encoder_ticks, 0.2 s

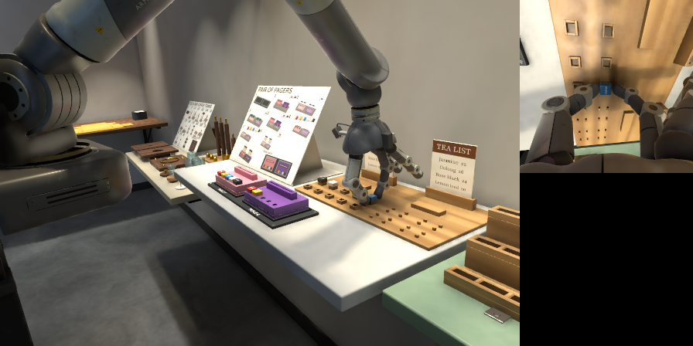R joints 46 50 34 92 -49 49 0, 647 -239 27, 12 -2 -99, 97 -19 12, 22, tips 0 -24 176, 30 124 157, 0 21 178, -30 125 157. Torso joints 782. Base. Camera -45 -681 327, 61 74 -29, 76 -65 -7
2576,2616,2432,3090,1489,2610,2049,22,0,-24,176,30,124,157,0,21,178,-30,125,157,782,0,0,2048

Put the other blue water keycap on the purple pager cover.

2576,2616,2432,3090,1489,2609,2049,12,0,-18,176,30,125,156,0,16,178,-30,125,157,782,0,0,2048
